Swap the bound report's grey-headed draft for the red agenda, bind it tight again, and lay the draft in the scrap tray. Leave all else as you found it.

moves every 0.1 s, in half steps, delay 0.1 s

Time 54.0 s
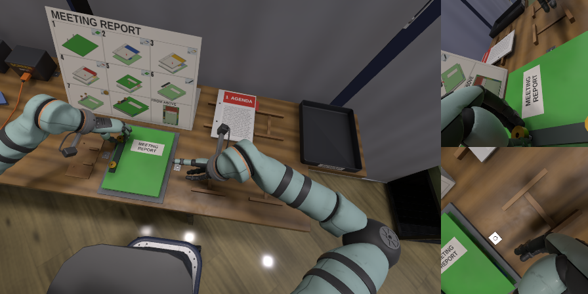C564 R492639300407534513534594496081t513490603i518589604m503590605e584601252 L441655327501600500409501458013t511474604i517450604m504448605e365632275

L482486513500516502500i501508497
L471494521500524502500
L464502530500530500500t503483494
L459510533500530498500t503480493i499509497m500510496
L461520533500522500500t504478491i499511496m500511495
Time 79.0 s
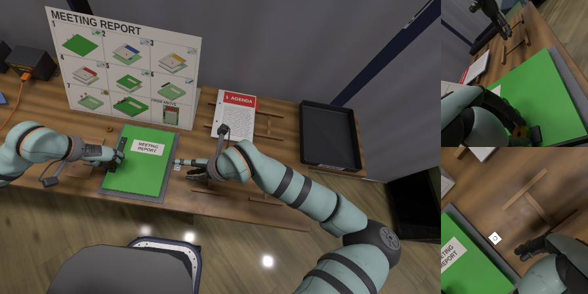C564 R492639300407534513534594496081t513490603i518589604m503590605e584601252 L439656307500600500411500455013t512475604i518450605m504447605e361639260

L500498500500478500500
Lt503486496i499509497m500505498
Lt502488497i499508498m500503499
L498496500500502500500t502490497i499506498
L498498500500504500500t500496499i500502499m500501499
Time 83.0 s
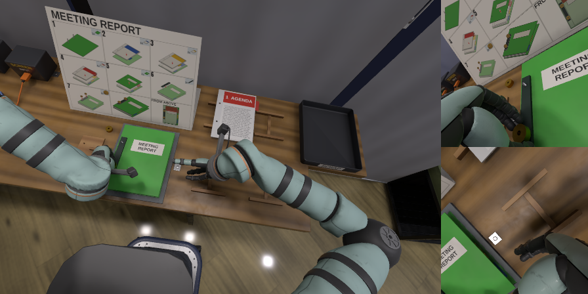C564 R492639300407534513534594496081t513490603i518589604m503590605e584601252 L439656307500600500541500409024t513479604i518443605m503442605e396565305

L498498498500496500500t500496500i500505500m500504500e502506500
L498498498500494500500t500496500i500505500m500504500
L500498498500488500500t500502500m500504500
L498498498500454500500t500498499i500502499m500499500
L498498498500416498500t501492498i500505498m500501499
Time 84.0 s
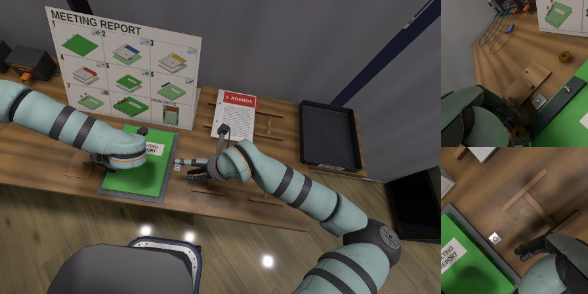C564 R492639300407534513534594496081t513490603i518589604m503590605e584601252 L438657308500600500600500504013t513473604i518448605m504446605e399579307

L497498496502398500500
L499498496500398500500
L500498498500398498500e451564488
L500498498502398498500
L501498496502398500500
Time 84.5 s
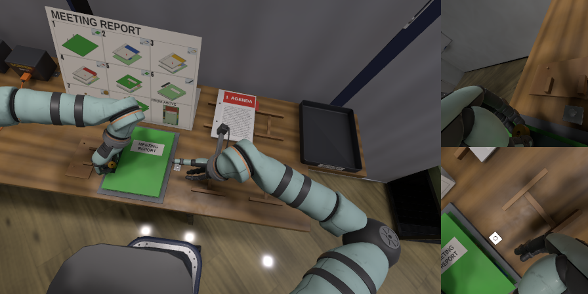C564 R491639300407534513534594496081t513490603i518589604m503590605e584601252 L438656308500600500551500586013t514473604i517448605m503447605e387594304

L502498498502398500500
L502498498502398498500e438576455
L502498498502396498500
L502498498502396500500
L504498499502398500500t498484494i500513495m500506497
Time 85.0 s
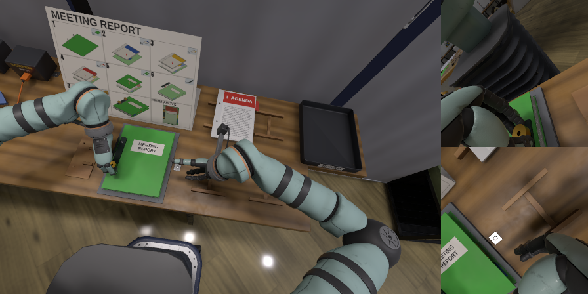C564 R491639300407534513534594496081t513490603i518589604m503590605e584601252 L438656307499600500455500589013t515473604i517448605m503447605e370614291

L504498499502396498500e456574428
L502498500502396498500
L502498500502396500500
L504498499502396500500e486560425
L502498500502396500500
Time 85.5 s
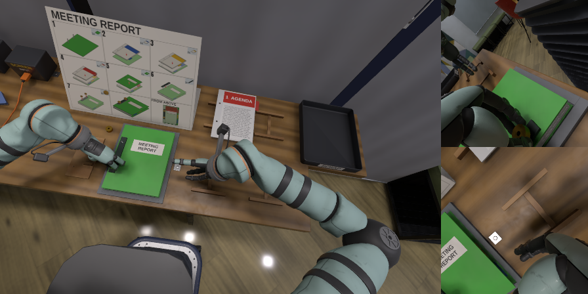C564 R492638300407534513534594496081t513490603i518589604m503590605e584601252 L438657307499600500402499521013t513474604i519449605m503447604e361629274

L502498502500396500500
L502498502500404498500
L500496502502442498500
L500496502502480500500t502482494i498510496m501506498
hold
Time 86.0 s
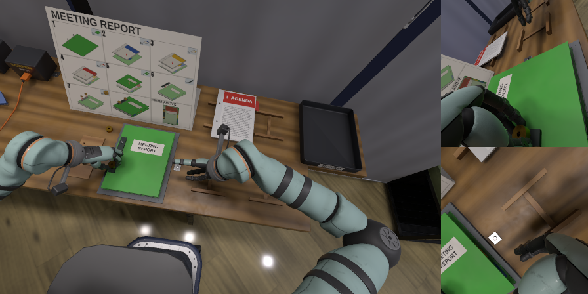C564 R492639300407534513534594496081t513490603i518589604m503590605e584601252 L438656307500600500415500447013t512474604i519450605m503448604e361640259

hold
L500498500500504500500t500486496i500508498m500504499
L500498500500506502500t499495499i500503500m500501500
L500498500500506502500t499500500i500499500m500499500
L500498500500514500500t499501500m500498500
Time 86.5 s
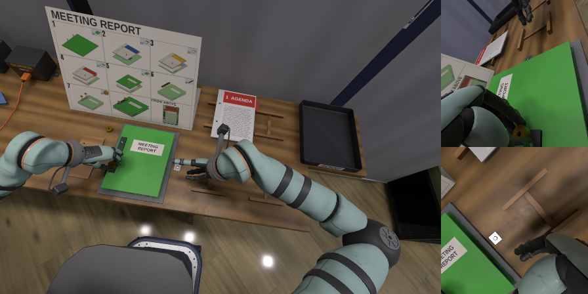C564 R492639300407534513534594496081t513490603i518589604m503590605e584601252 L438656307500600500415500448015t514476604i518449606m503448605e361640260

L500500498500550500500t499501499i500498499
L500500498500586502500t499502500i500498500m500497500
L500498500500604502500t499503500i500496500m500496500e498452563
L500496500500608500500t499503500i500497500m500497500
L500496498498606500500t500502500
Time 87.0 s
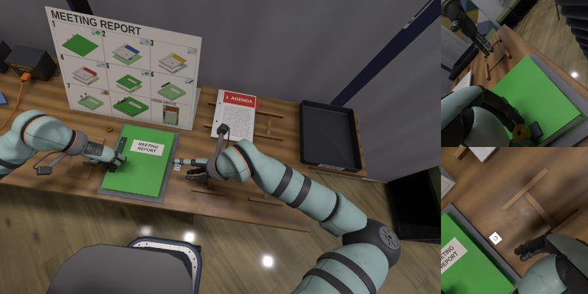C564 R491639300407534513534594496081t513490603i518589604m503590605e584601252 L438657307499600501401499511022t513479604i518445605m503443605e360633268

L499496496498606500500i500498500
L500494498498606500500i500498500m500499500
L498494500500604500500i500498500
L498496500500604500500i500498500e558434568
L500496498500604500500
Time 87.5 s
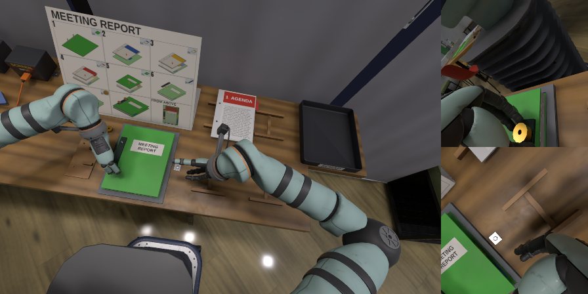C564 R492639300407534513534594496081t513490603i518589604m503590605e584601252 L438657307500600501456499590026t513481604i518442605m503442605e368615289

L502496498500604500500
L500496500500604500500
L500496498500604500500
L500496498502604500500
L500496498502604500500
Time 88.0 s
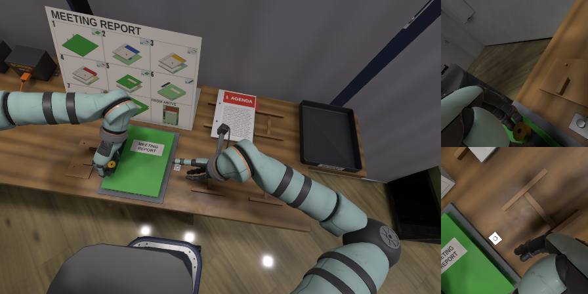C564 R492639300407534513534594496081t513490603i518589604m503590605e584601252 L438657308500600500552500585027t513481604i518441605m503442605e386595303

L500496498500604502500
L500498498500604502500e542452507
L500498498500604500500
L500496498500602500500
L500496498500602500500
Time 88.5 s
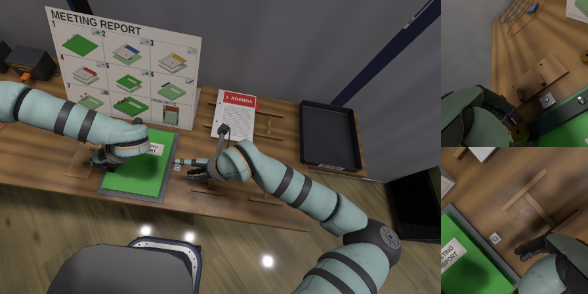C564 R492639300407534513534594496081t513490603i518589604m503590605e584601252 L438657308500600501600500491027t513481604i518441605m503442605e400577307

L500498498500604500500
L499498496500602500500e491466495
L499498496500602500500
L498496498500594500500
L497496496500558500500
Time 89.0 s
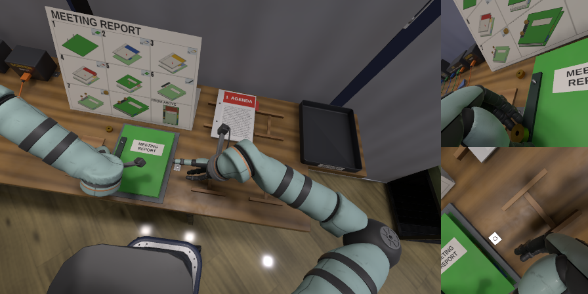C564 R492639300407534513534594496081t513490603i518589604m503590605e584601252 L439657308500600501555501417027t513481604i518441605m503442605e398568306

L499498496500518500500
L500498500
hold
hold
hold
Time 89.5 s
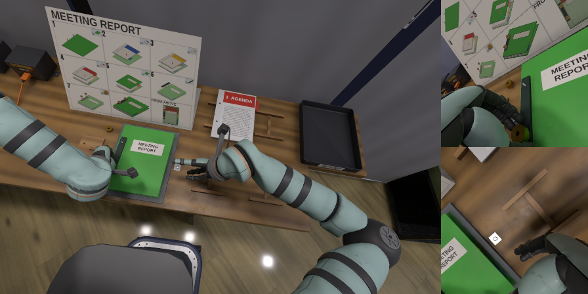C564 R492639300407534513534594496081t513490603i518589604m503590605e584601252 L439657307500600500541501409027t513481604i518441605m503442605e396565305

L498496498500498498500t500495500i500504500m500504500
L496496499500496498500
L498496498500496500500t500495500i500504500m500504500
L500496498500496500500t500496500i500504500m500504500
L500498498500494500500t500496500i500504500m500504500
L498498498500488500500t500501500i500504500m500499500
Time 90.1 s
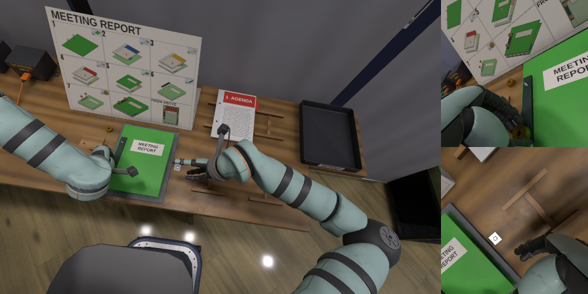C564 R492639300407534513534594496081t513490603i518589604m503590605e584601252 L439656307500600500543500410017t513476605i518446605m503446605e396565305

L498498498500454500500t500496499i500501500m500501500
L498498498500416500500t501488496i499505498m500504498
L498498498500398500500t502482494i499508497m500506498
L498498498500396500500t502482493i499510496m500506497e507546507
L498498498500398500500t502483494
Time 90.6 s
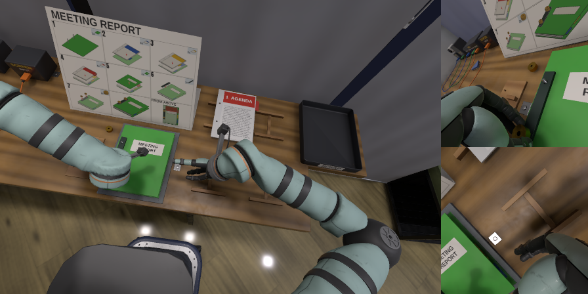C564 R492639300407534513534594496081t513490603i518589604m503590605e584601252 L438656308500600500585500447014t513474604i518448605m503446605e400570306

L498496498500398500500t502483494i499511496m501507497
L498496498500398500500
L497498496500398498500e467556495
L497498496500398498500
L498498498500398500500
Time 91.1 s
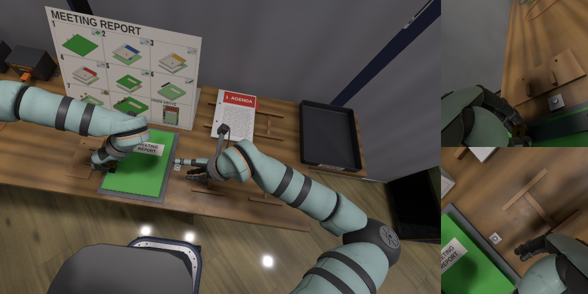C564 R492639300407534513534594496081t513490603i518589604m503590605e584601252 L438656308500600500590500543013t513473604i517448605m503446605e395584306

L498496498500398500500
L499498496500398500500
L499498496500398500500t500489497i500507498m500505499e438574466
L500496498500396500500t500487496i500509497m500506498
L500498498500396500500t500485495i500510497
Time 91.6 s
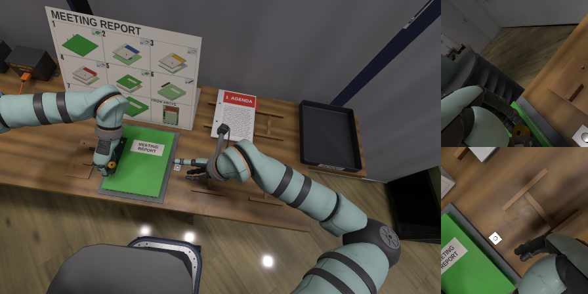C564 R492639300407534513534594496081t513490603i518589604m503590605e584601252 L438656307500600500514500599013t514473604i518448605m503447605e380601300

L502498498500396500500t500487496i499509497
L502498498500396500500t500488496i499508497e447572434
L502498498500396500500t501486495i499509497
L502498500500396500500t501484494i499510496
L502498500500398500500t501483494i499511496m501507497e472562426
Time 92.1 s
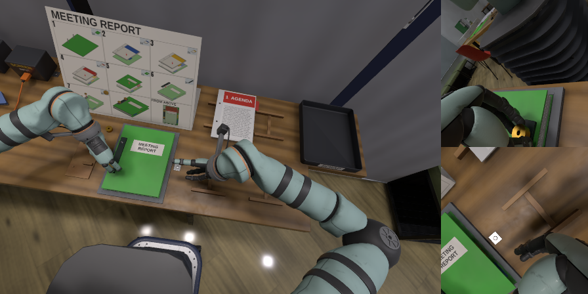C564 R491639300407534513534594496081t513490603i518589604m503590605e584601252 L438656307500600500418500557013t513473604i518448605m503447605e361624279

L502498500500398500500
L502498500500396500500
L502498500500396500500
L502498500500404500500e515544453
L500496500500440498500
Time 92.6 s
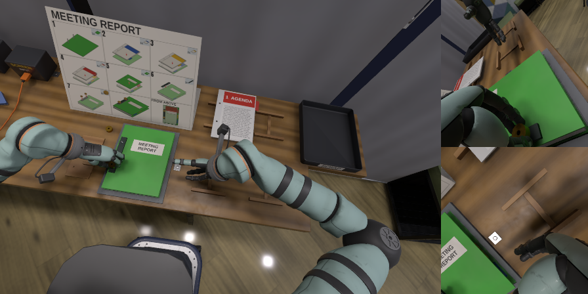C564 R492639300407534513534594496081t513490603i518589604m503590605e584601252 L438656307500600500404500471013t513473604i518448605m503447605e358635264

hold
L500498500500496500500
hold
hold
L500498500500504502500t501487496i499508498m500505499
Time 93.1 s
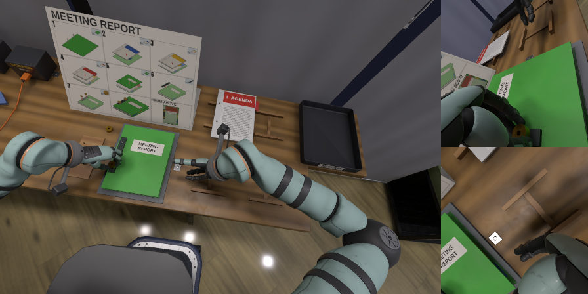C564 R492639300407534513534594496081t513490603i518589604m503590605e584601252 L438656307501600500416501446013t513473604i518448605m503447605e360640259

L500498500500506502500t500496499i500503499m500502499
L500498500500506500500t500501500i500499500m500499500
L500498500500514500500t500501500i500499500
L500498498500550500500t500501500i500498500m500498500
L498498498500586500500t499502500i500497500m500497500
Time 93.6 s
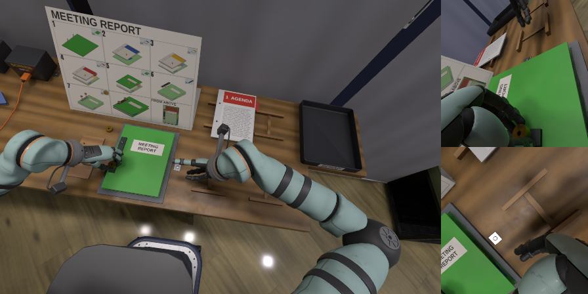C564 R492639300407534513534594496081t513490603i518589604m503590605e584601252 L438656307500600500413500451017t514476604i519447605m503446605e360639260

L498498500500602500500t499503500i500496500m500496500
L500498500500604500500t499503500
L500496498500606500500
L498494498500606500500
L498494498500604500500t500501500i499499500e545440578
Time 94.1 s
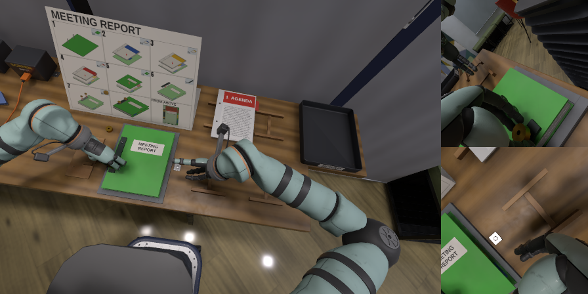C564 R491639300407534513534594496081t513490603i518589604m503590605e584601252 L438657307500600500413500549024t513479604i519443605m503442605e362621281

L500496498500604500500
L500496500500604500500
L500496500500604500500i500499500
L500496500500604500500
L500496498500604500500
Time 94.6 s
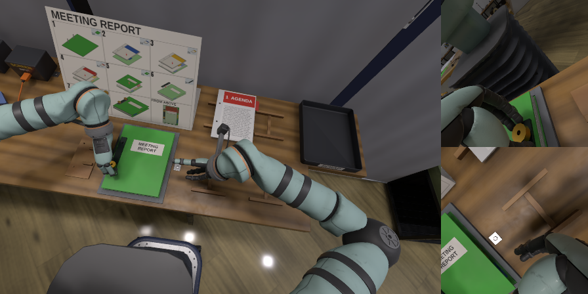C564 R492639300407534513534594496081t513490603i518589604m503590605e584601252 L438657307500600500485500599025t513480604i518442605m503442605e374607296

L500496498502604500500
L500496498502604500500
L500496498500604500500
L500498498500604500500e553448512
L500498498500604500500
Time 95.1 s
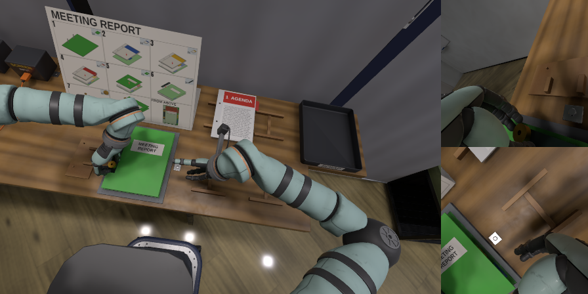C564 R492639300407534513534594496081t513490603i518589604m503590605e584601252 L438656308500600500575500566026t513480604i518441605m503442605e392587306

L500496498500604500500
L500496498500604500500
L500498498500604500500e512460500
L500498498500602500500
L500498498500602500500
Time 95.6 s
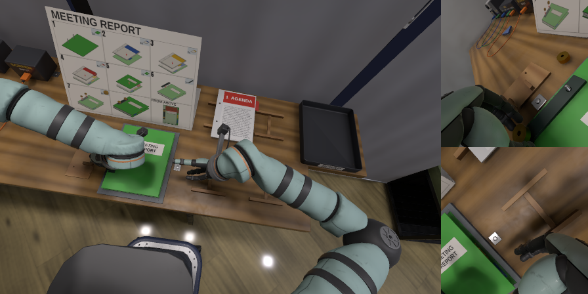C564 R492639300407534513534594496081t513490603i518589604m503590605e584601252 L438657308500600500592500462026t513480604i518441605m503442605e400572306

L500496498500602498500
L499496496500596498500
L497496496502558500500
L497498496500518500500
hold
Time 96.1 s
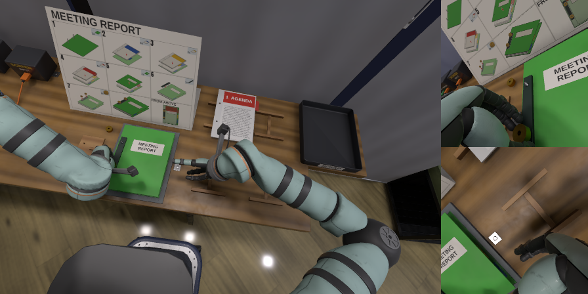C564 R492639300407534513534594496081t513490603i518589604m503590605e584601252 L438656307500600500541500409026t513480604i518441605m503442605e396564305

hold
L500496500502496500500t500497500i500502500m500502500
L500496500502494500500t500495500i500504500m500505500
L500498498502494498500
L500498498500494498500t500496500i500504500m500505500
